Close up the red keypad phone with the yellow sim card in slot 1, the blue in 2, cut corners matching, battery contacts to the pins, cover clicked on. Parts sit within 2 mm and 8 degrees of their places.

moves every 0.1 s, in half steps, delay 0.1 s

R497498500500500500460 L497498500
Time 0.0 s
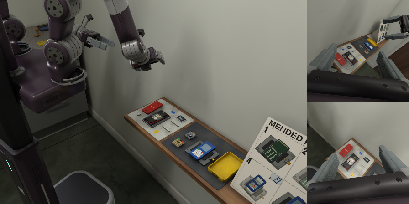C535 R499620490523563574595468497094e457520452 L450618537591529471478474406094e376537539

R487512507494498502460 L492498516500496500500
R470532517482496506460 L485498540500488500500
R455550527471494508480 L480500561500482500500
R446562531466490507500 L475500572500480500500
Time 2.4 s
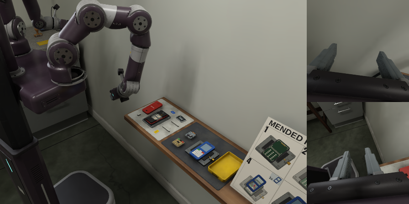C535 R453675514458564564584500554034e487569480 L399618608582529550557474422094e350538553

L496498501
hold
hold
hold
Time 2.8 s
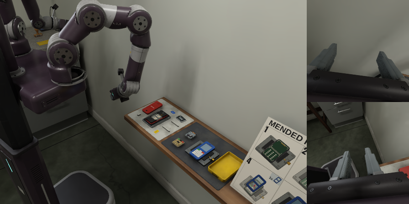C535 R453675514458564565584500554034e487569480 L398618609581529551558474423094e349538553

R499498498
L498498497
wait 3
B500497501
B501488502
R500498497 B502477505
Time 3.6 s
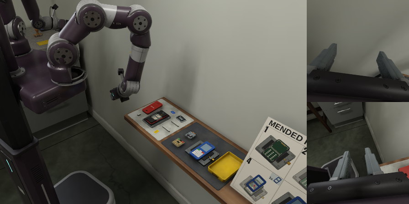C535 R453675514458564564584500554034e488569479 L398618608581529551558474423094e349537553

B503466507
R507500493 B504456509
B505447511
B506442513
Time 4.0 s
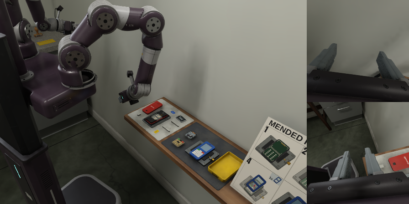C535 R466675507457564563583500556034e500569474 L409618600580529553560474424094e360537545

B506437513
B506436513
B506435514
B506437514
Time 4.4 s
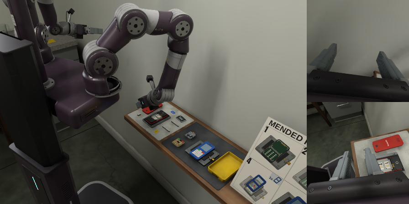C535 R488675496454564562580500560034e522569465 L428618587577529556563474427094e380537530

B506441513
B505447511
B504455509
B503465507
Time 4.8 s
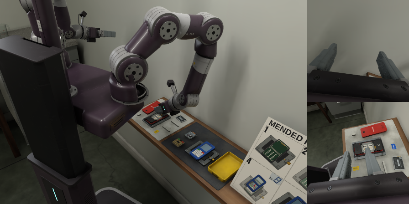C535 R509675487452564560578500562034e544569457 L446618575575530559566475429094e400537517

B502476505
B501488503
hold
hold
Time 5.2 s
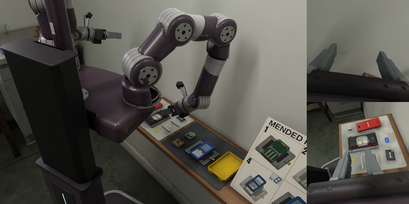C535 R516675484451564559577500564034e554569454 L452618571574529560567475430094e408538511

hold
hold
hold
hold
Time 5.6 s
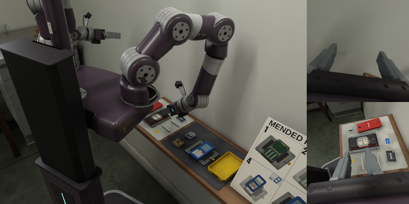C535 R515675484451564559577500563034e554569454 L451618572575529560566474430094e408537511

hold
hold
R480524500495500496500
R462550502490500493500
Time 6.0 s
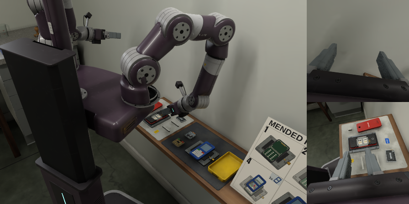C535 R515675484452565559577500563034e554569454 L451618572575529560566474430094e408537511

R451566503487500489500
R446574504485500486500
R448574503485500486500
R454568501489500488500
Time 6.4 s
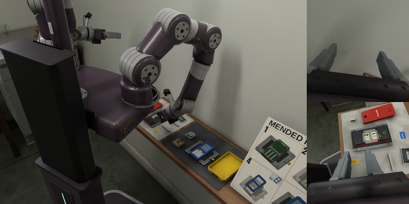C535 R505691486457574552577501564034e547580465 L451618572574529560567474430094e408537511

R472546498493500493500
R490522497
R500506497
R500502497
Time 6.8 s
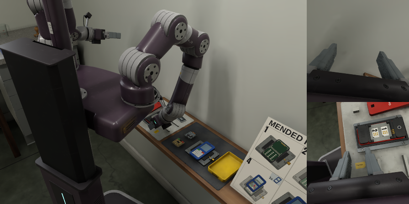C535 R500699486460578548577500564034e539588472 L451618572575529560566474430094e408537511

hold
hold
R499498498502500499478
hold
hold
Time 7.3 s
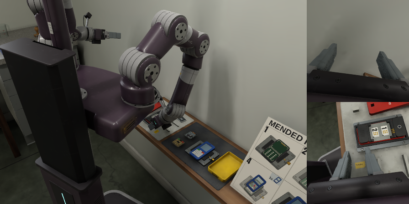C535 R500699486460578548577500564034e539589472 L451618572575529560566474430094e408537511

hold
hold
hold
R499500498
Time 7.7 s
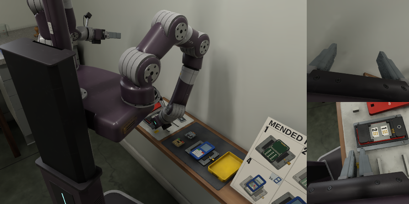C535 R500699486460578549577500564012e539589472 L451618572575529560566474430094e408537511

R500508497
R500516497
R500516497
R500510497498502501500
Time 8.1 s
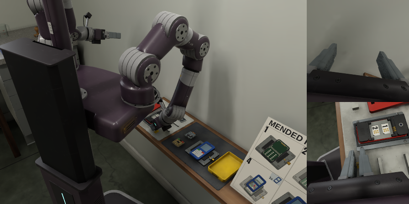C535 R500702485460578549577500564012e540591472 L451618572575529560566474430094e408537511

hold
R500502500
hold
hold
R500502497
